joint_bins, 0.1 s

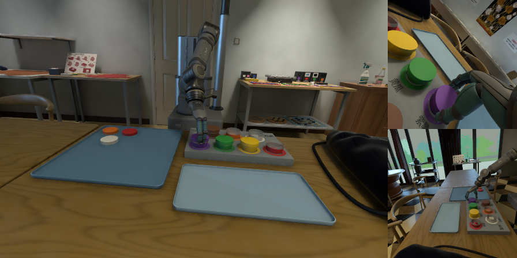R joints -58 23 -57 116 -115 -22 125, 521 86 60, 3 3 -100, 98 18 4, 54, tips 13 1 105, 20 68 105, 5 67 105. Torso joints 396. Base. Camera 1076 102 299, -93 -6 -36, -9 100 4

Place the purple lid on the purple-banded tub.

128 128 128 128 128 127 128 122 128 128 128 128 128 128 128 128 128 128 128 128 128
